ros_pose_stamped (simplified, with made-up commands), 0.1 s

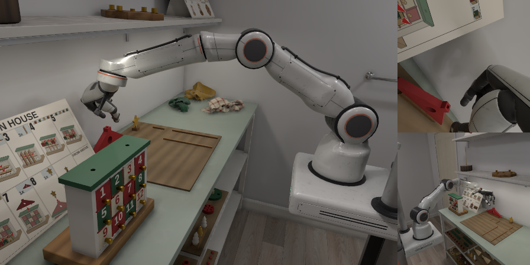R 879 19 1022, -1 -62 -78, 100 -9 5, 22, tips 21 36 177, 22 97 178, 9 62 105, -14 57 94, -31 56 84. Base. Camera 232 948 1427, 27 -88 -38, -94 -32 7
pose: {position: {x: 0.8793, y: 0.0188, z: 1.0218}, orientation: {x: 0.701, y: 0.632, z: -0.227, w: 0.240}}
gripper: {position: 0.0223}
thumb: {thumb_x: 0.0212, thumb_y: 0.0357, thumb_z: 0.1768}
index: {index_x: 0.0219, index_y: 0.0969, index_z: 0.1780}
middle: {middle_x: 0.0090, middle_y: 0.0618, middle_z: 0.1052}
ring: {ring_x: -0.0141, ring_y: 0.0569, ring_z: 0.0938}
little: {little_x: -0.0306, little_y: 0.0557, little_z: 0.0842}
base: {forward: 0.0000, left: 0.0000, turn_left: 0.000}

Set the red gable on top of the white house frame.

pose: {position: {x: 0.8997, y: 0.0096, z: 1.0123}, orientation: {x: 0.641, y: 0.667, z: -0.264, w: 0.274}}
thumb: {thumb_x: 0.0211, thumb_y: 0.0355, thumb_z: 0.1768}
index: {index_x: 0.0216, index_y: 0.0970, index_z: 0.1780}
middle: {middle_x: 0.0089, middle_y: 0.0619, middle_z: 0.1054}
ring: {ring_x: -0.0139, ring_y: 0.0571, ring_z: 0.0935}
little: {little_x: -0.0303, little_y: 0.0557, little_z: 0.0842}
